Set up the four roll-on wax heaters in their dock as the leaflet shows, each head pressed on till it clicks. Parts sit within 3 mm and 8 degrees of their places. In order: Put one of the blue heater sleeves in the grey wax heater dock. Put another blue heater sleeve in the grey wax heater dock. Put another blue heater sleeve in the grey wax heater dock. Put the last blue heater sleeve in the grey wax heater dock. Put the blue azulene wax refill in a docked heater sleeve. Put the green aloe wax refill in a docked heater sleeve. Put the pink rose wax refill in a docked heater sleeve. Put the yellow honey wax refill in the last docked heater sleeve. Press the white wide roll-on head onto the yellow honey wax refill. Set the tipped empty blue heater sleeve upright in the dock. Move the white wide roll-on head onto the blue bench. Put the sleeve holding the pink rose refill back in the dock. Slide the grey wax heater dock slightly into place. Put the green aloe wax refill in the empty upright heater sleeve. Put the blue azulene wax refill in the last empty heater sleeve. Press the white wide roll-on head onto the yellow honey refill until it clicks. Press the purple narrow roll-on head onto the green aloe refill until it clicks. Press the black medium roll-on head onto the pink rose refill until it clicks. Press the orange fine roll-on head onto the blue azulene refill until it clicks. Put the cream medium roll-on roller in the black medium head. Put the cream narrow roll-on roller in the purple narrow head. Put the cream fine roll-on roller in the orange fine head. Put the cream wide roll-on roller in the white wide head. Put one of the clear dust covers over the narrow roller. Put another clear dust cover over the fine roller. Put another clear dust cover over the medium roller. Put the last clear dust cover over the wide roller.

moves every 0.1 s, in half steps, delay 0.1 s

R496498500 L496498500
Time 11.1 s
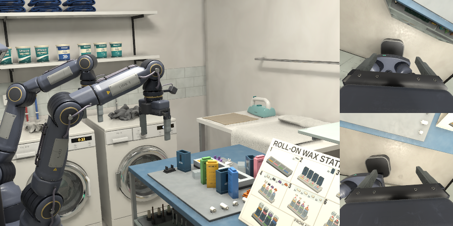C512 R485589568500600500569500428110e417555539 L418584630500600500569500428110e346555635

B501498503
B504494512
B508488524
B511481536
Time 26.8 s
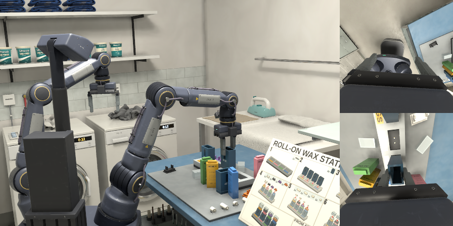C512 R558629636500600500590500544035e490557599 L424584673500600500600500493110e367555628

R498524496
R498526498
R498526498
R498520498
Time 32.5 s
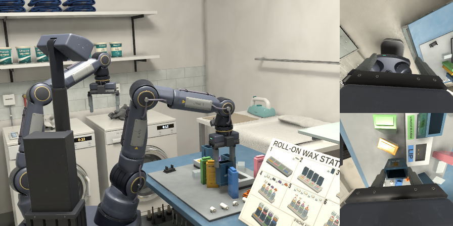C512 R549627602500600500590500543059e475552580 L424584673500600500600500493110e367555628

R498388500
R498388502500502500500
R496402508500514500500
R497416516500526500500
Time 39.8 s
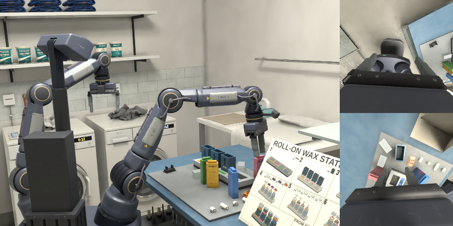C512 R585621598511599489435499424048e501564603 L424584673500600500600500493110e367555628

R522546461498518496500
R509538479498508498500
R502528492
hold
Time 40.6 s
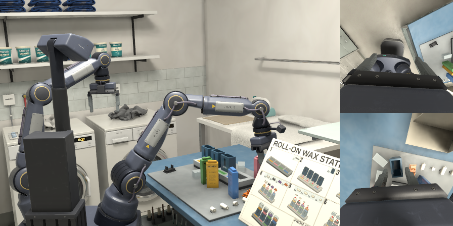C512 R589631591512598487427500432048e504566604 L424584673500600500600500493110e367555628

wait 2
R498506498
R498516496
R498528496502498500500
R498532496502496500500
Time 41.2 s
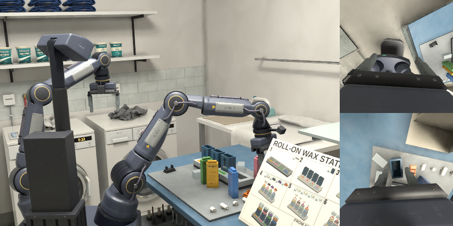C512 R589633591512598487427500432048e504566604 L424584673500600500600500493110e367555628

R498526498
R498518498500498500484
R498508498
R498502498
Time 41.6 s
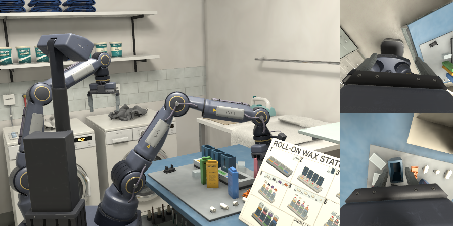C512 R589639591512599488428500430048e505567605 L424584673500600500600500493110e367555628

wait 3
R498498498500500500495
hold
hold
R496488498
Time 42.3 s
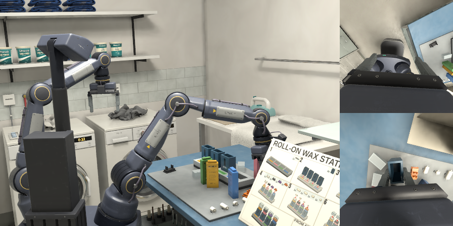C512 R589639591512599488428500430035e506567605 L424584673500600500600500493110e367555628

R494476500500502500500
R490456509500506500500
R483438519500512500500
R468432536500518498500
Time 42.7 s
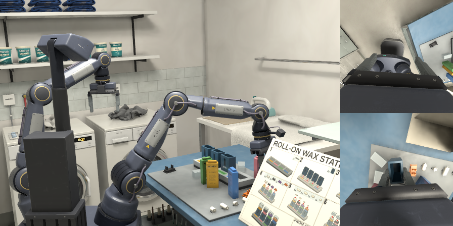C512 R588631593511599487425500434035e503565604 L424584673500600500600500493110e367555628

R453438551500520500500
R444454563500520500500
R440472572502522500500
R438492572502520500500
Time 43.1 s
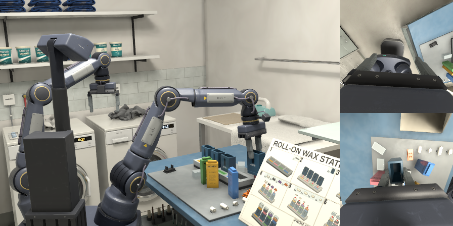C512 R578622605510598485417500444035e496560603 L424584673500600500600500494110e367555628

R442506566500518502500
R457520549500514502500
R472528532500510500500
R485526515
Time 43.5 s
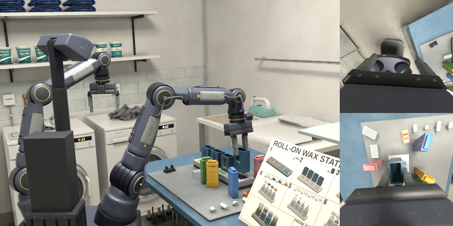C512 R567626618508598484410500456035e490557600 L424584673500600500600500493110e367555628

R494518504
R498510498
hold
hold
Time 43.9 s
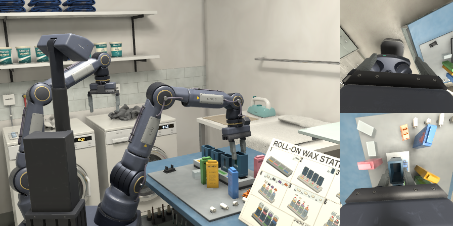C512 R567628619508598484410500456035e490557600 L424584673500600500600500493110e367555628

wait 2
R498504498
R498514498
R498524498
R498528498
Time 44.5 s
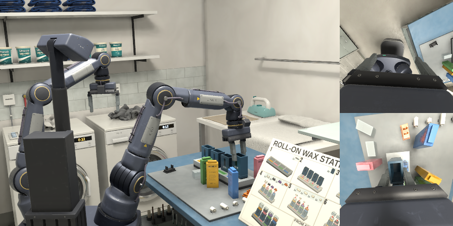C512 R567632619508598484410500456035e490557601 L424584673500600500600500493110e367555628

R496524498
R496518498
R498508498
R498500498
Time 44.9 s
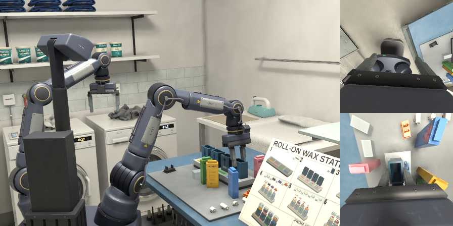C512 R567636619508598484410500456035e491558602 L424584673500600500600500493110e367555628

hold
R498500498
R498500498500500500511
hold
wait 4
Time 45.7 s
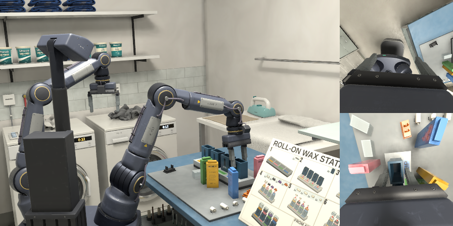C512 R567636619508598484410500456046e491558602 L424584673500600500600500493110e367555628

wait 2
R498486498
R498472498500500500490
R498452498
R496438496502500500500
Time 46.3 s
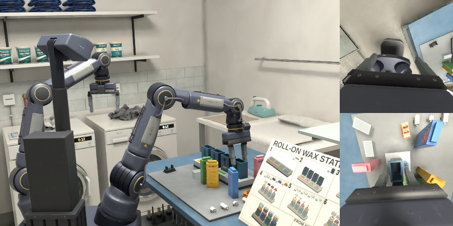C512 R567633618507598484410500456046e491557601 L424584673500600500600500493110e367555628

R491434481504506500500
R484444461506512502500
R474458433510518503500
R467474416514522505500
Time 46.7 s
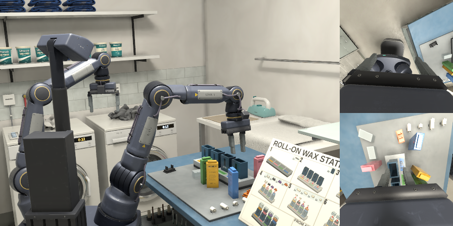C512 R565620613506599488408501461036e487556596 L424584673500600500600500493110e367555628

R462492406516524505500
R465508412514524505500
R470524430510520503500
R479534453506514504500
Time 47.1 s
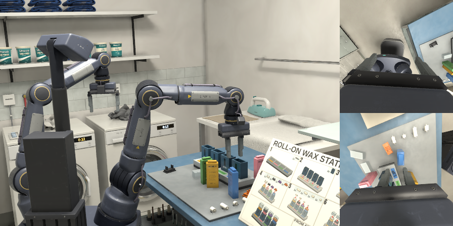C512 R557620593501600499402501479036e479553583 L424584673500600500600500494110e367555628

R488532475504506502500
R496522492
R498510498
hold
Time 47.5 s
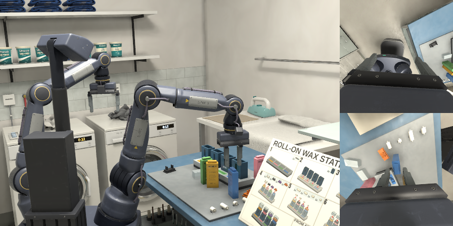C512 R556626590500600500402500482036e479553583 L424584673500600500600500494110e367555628

hold
R498498500
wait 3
R498506498
R498518498
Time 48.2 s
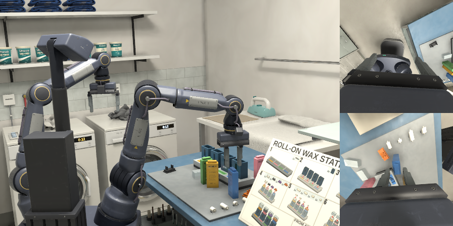C512 R556626590500600500402500482036e479553583 L424584673500600500600500493110e367555628

R496530498500498500500
R496536498500496500500
R496530498
R498518498500498500484
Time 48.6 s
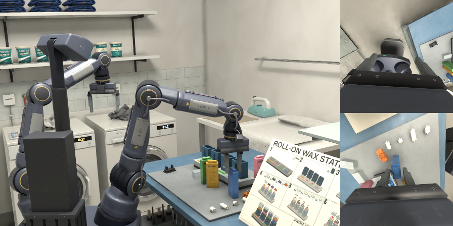C512 R556633590500600500402500480036e480553585 L424584673500600500600500493110e367555628

R498510498
hold
hold
hold
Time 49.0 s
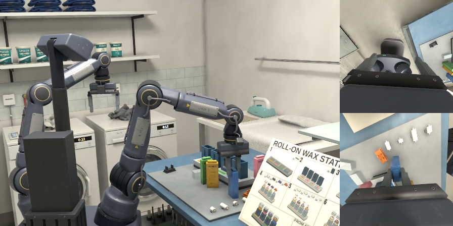C512 R556635590500600500402500480024e481553586 L424584673500600500600500493110e367555628

hold
R498498500500500498495
hold
R498498498500500500500
R498498498
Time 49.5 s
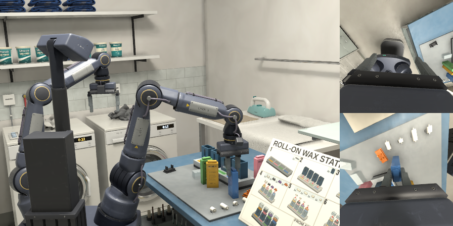C512 R555635590500600500402500480023e480553586 L424584673500600500600500493110e367555628

hold
R498496498
R498486498
R498470498
R498444500
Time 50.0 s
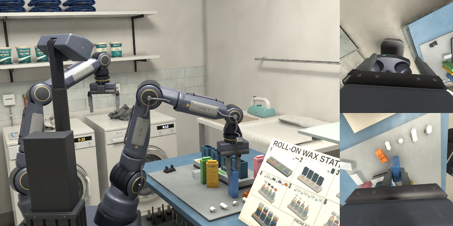C512 R556633590500600500402500480023e480553585 L424584673500600500600500493110e367555628

R498420502500498500500
R505406516500490500500
R512404533500482500500
R522416559500480500500
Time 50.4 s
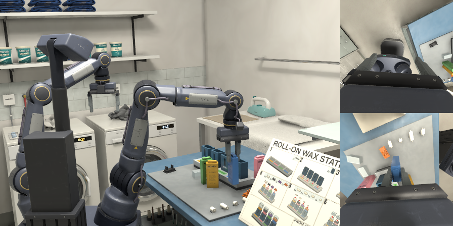C512 R556618591500600500403500477023e478553583 L424584673500600500600500493110e367555628

R531432578500480500500
R533458586500480500500
R533478586502480500500
R526496569502486500500
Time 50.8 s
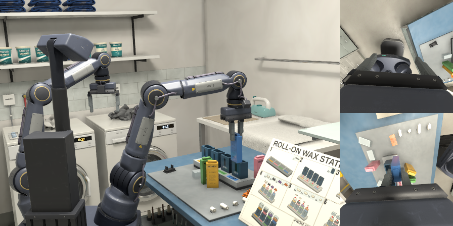C512 R562604607500600500407500462023e486555593 L424584673500600500600500493110e367555628

R519508547500492500500
R509514523
R500516506
R496508498
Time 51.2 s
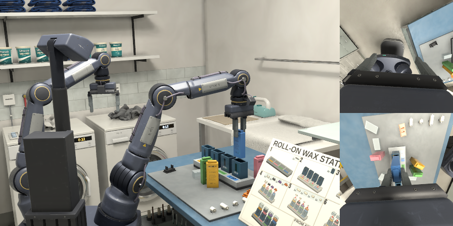C512 R567606618500600500410500455023e491558601 L424584673500600500600500493110e367555628

hold
R498498498
hold
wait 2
R498504496
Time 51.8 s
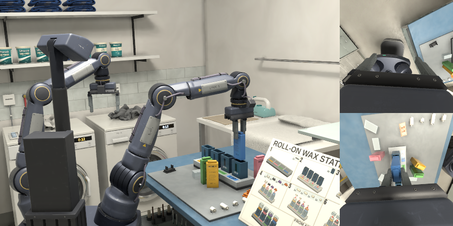C512 R567607618500600500410500456023e491558601 L424584673500600500600500494110e367555628

R498514496502502500500
R498524496
R498532498
R498548498
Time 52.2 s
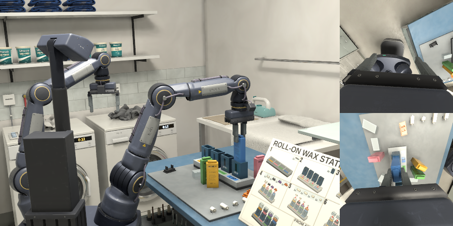C512 R567611618500600501410500456023e491557600 L424584673500600500600500493110e367555628

R498562498
R498562498
R498552498
R498536498
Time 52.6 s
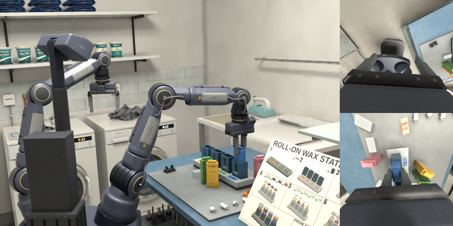C512 R567624618500600501410500456023e491558600 L424584673500600500600500493110e367555628

R498520498
R498506498
hold
hold
R498500498500500500511
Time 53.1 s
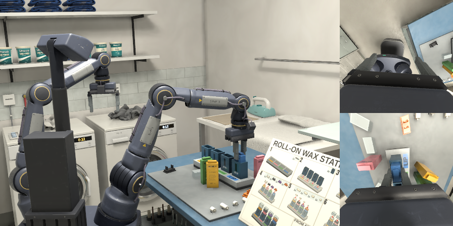C512 R567628618500600501410500456023e491558601 L424584673500600500600500493110e367555628

hold
hold
hold
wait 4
R498488498
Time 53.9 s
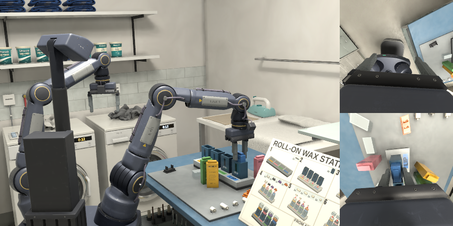C512 R567629618500600501410500456034e491558601 L424584673500600500600500493110e367555628

R498476498500500500526
R496460498
R496446498
R488446501
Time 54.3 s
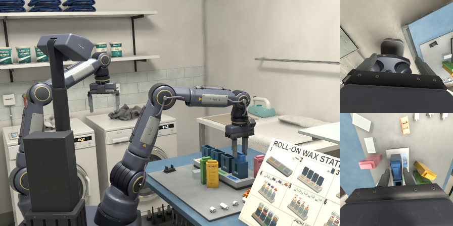C512 R567624618500600501410500456044e491558601 L424584673500600500600500493110e367555628

R476456503500502500500
R450468509500504500500
R427480514500506500500
R413494519500508500500
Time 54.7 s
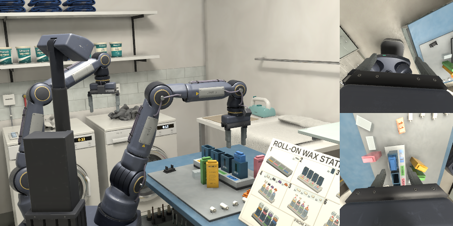C512 R562615619500600501409500458060e487555595 L424584673500600500600500493110e367555628

R407506522500508500500
R411520521500508500500
R419530517500508500500
R443538511
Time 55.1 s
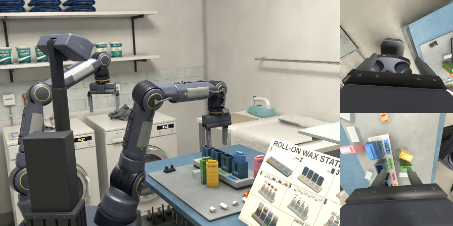C512 R541617624501600500407501464060e478554575 L424584673500600500600500493110e367556628

R462540506500502502500
R480532503500502502500
R492522500
hold
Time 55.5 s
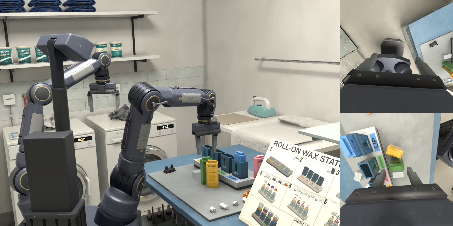C512 R534625626500600500406500466060e477554574 L424584673500600500600500493110e367556628

R498502498
hold
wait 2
R498506498
R498516498500502500500
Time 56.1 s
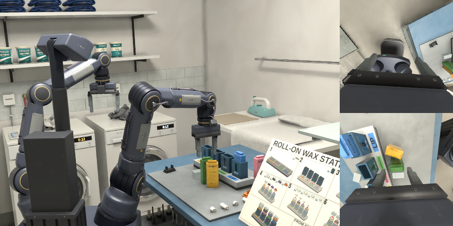C512 R534626626500600500406500466060e477554574 L424584673500600500600500493110e367555628

R498528498500504500500
R496534498500504498500
R496530498
R498520496500502500484
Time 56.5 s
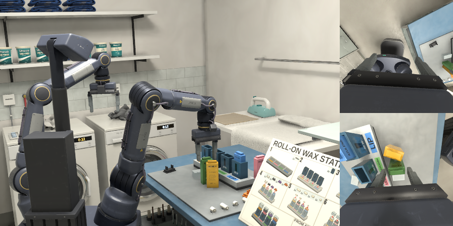C512 R534632626500600500405500468060e477554575 L424584673500600500600500493110e367555628

R498508496
R498502498
hold
hold
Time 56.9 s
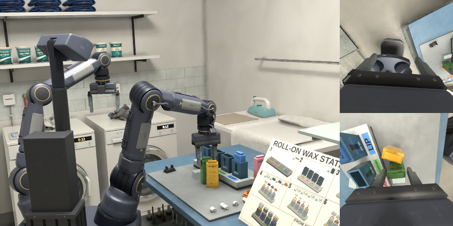C512 R534635626500600500405500469052e478554576 L424584673500600500600500493110e367555628

hold
hold
R498498498500500500495
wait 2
R496486498
R496470498
R498442498
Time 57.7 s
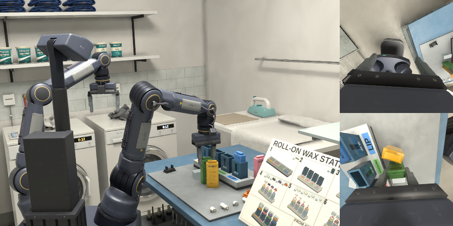C512 R534633626500600500405500469047e477554575 L424584673500600500600500493110e367556628

R498418498
R498400498
R498394498
R498400498
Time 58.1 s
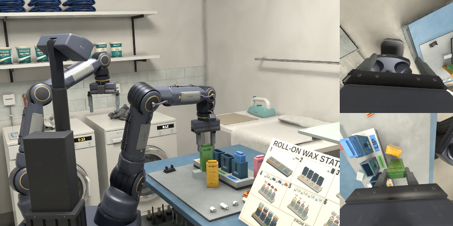C512 R534618626500600500405500469047e476554572 L424584673500600500600500493110e367555628

R498412500500498500500
R502434502500488500500
R508456504500478500500
R514474505500468500500
